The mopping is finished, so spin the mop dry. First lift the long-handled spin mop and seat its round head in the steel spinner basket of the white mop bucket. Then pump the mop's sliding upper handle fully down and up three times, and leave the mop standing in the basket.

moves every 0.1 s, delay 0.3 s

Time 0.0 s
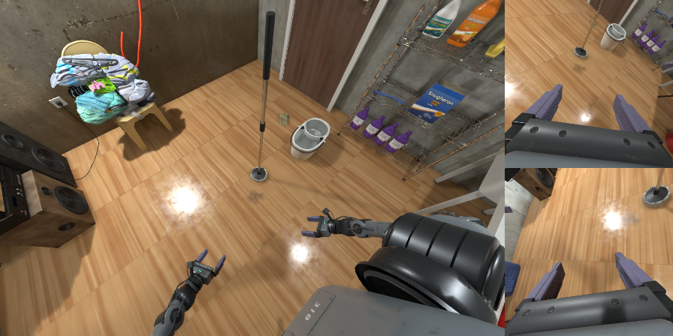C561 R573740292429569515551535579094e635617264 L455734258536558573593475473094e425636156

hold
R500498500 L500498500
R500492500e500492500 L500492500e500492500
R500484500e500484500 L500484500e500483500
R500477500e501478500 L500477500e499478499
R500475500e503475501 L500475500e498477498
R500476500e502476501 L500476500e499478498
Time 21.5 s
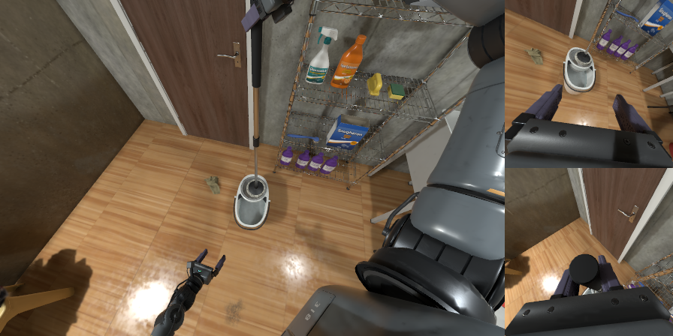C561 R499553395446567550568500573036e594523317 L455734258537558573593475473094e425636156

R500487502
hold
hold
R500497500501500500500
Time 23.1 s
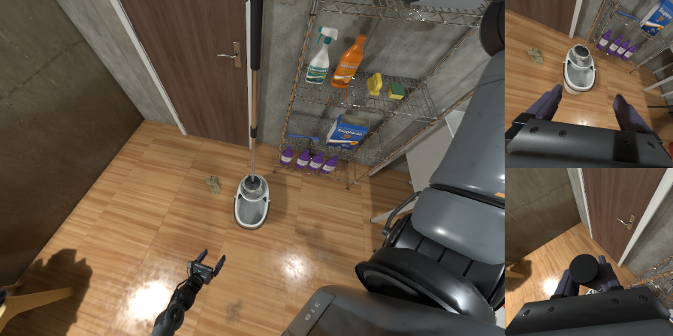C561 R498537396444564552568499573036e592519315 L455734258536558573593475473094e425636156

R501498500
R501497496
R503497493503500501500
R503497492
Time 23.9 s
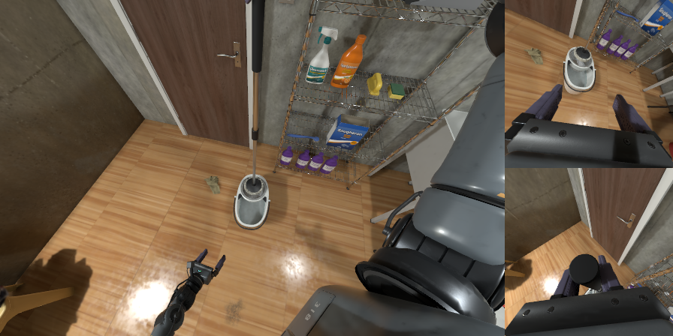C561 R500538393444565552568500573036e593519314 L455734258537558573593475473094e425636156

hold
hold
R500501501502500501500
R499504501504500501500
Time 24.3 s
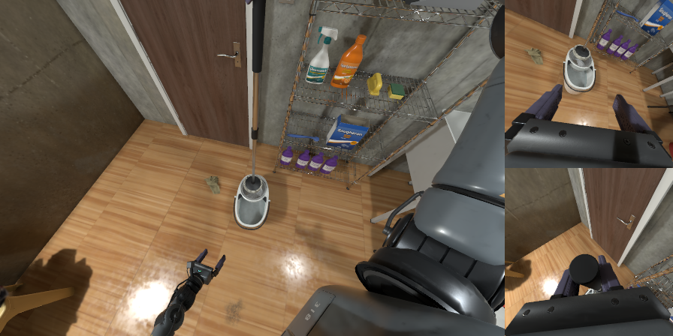C561 R500537392444565552568499573036e595519314 L455734258536558573593475473094e425636156

R500508501504500501500
R500511501
R501516501
R501520500497500499500
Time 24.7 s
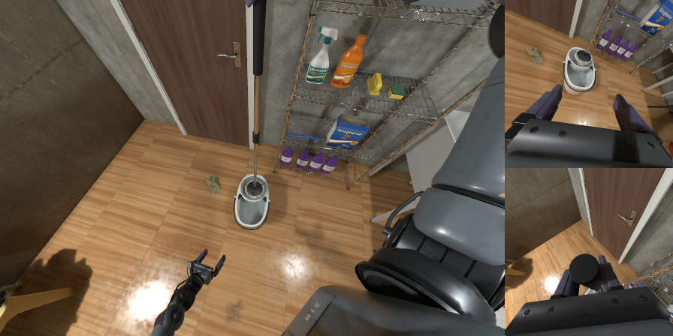C561 R500539391445566551568500573036e595519314 L455734258536558573593475473094e425636156

R500525499
R500531500
R501540501e507519508
R501543500
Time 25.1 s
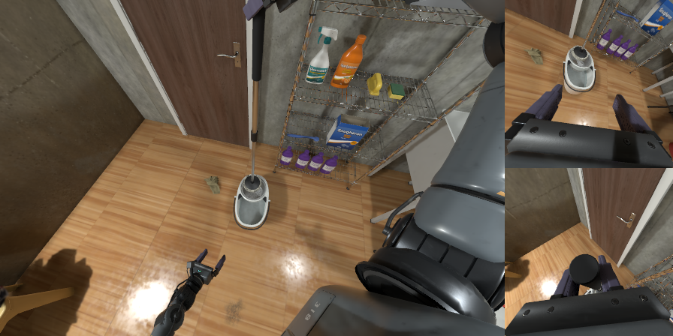C561 R500546392444564553568498573036e598523315 L455734258536558573593475473094e425636156

R501543501
R499530501
R500524502
R500521501
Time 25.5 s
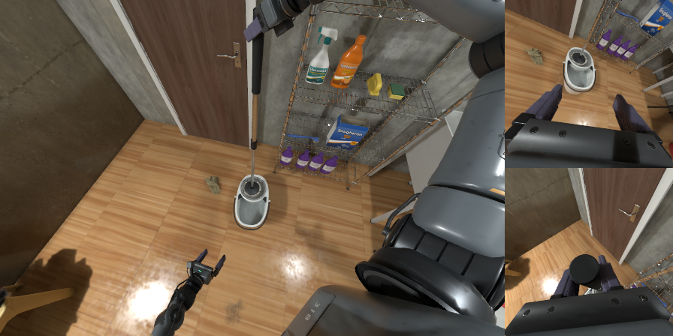C561 R500561392445565552568500573036e601530318 L455734258537558573593475473094e425636156

R500515499
R500509500
hold
R501504500
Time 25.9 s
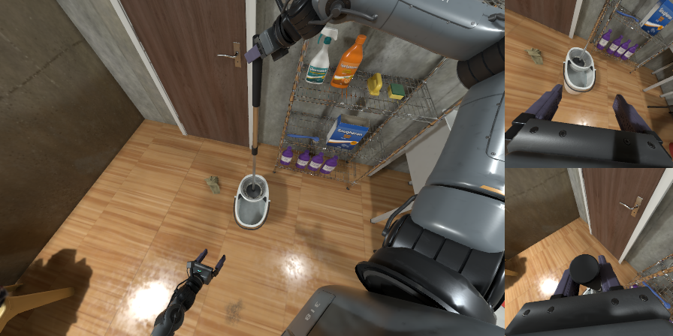C561 R500574392444565552568500573036e603535319 L455734258536558573593475473094e425636156

hold
hold
hold
hold
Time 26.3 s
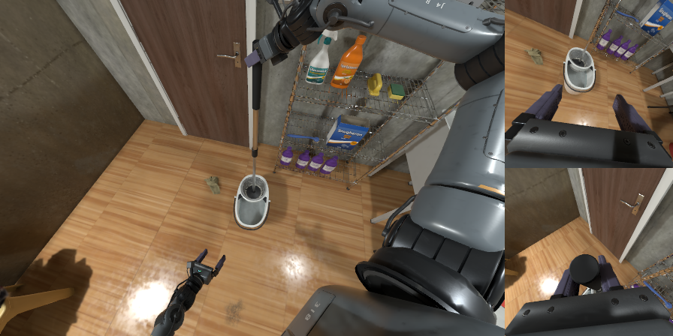C561 R500576392445565552568500573036e603536320 L455734258536558573593475473094e425636156

hold
hold
hold
R500518500
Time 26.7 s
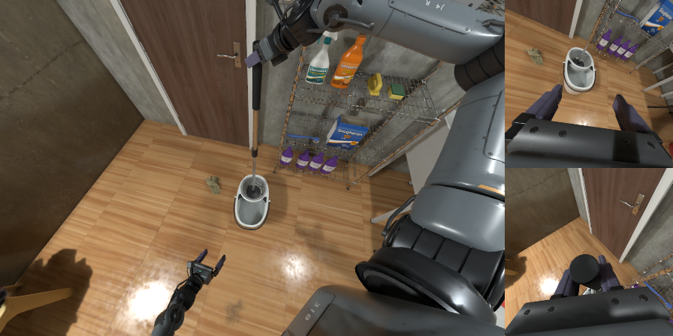C561 R500576392444565552568500573036e604536320 L455734258536558573593475473094e425636156

R500536500
R501552500500500500500e504522507
R501560499e503523507
R501564499e500521507
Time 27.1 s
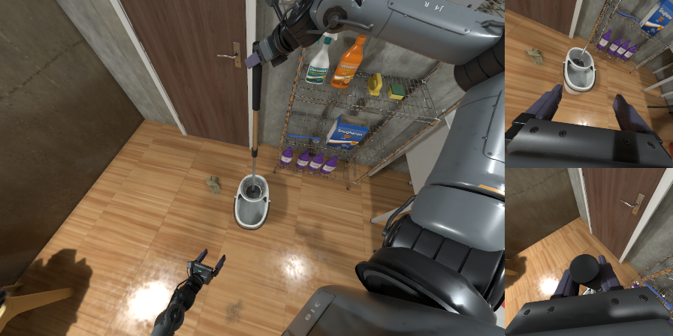C561 R500578392444565552568500573036e604537320 L455734258536558573593475473094e425636156

R502563499e497519507
R502562499
R502561499e488507508
R501556499e483502509
